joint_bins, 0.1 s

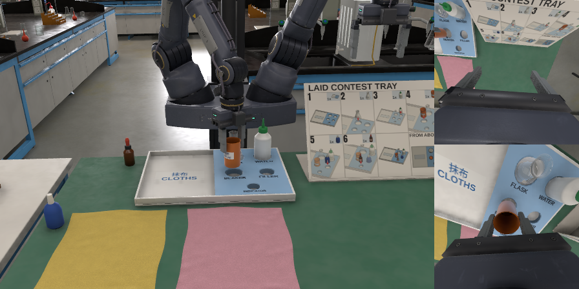R joints -35 47 -7 109 -21 36 18, 388 -10 914, 0 0 -100, -50 87 0, 50. L joints 5 11 -4 80 -19 85 -7, 437 361 1187, 0 0 -100, 0 100 0, 110. Torso joints 577. Base. Camera 1477 -69 1404, -91 1 -41, 2 100 -2

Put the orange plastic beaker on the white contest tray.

128 128 128 128 128 127 128 110 128 128 128 128 128 128 128 255 128 128 128 128
